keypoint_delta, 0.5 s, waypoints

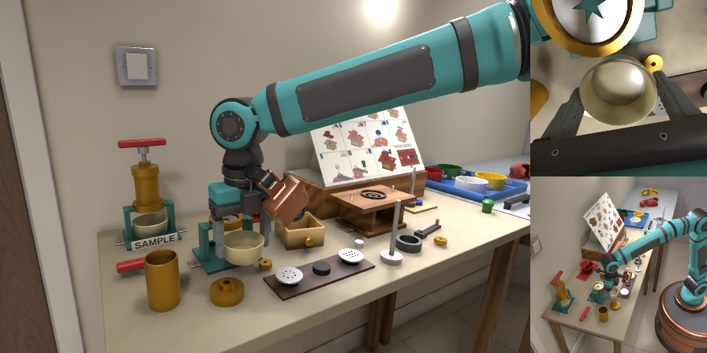R -38 277 521, 0 100 0, 88 0 48, 79. Camera 344, 0 27 96, 100 -1 0

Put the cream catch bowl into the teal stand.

R485521527505501502496501497
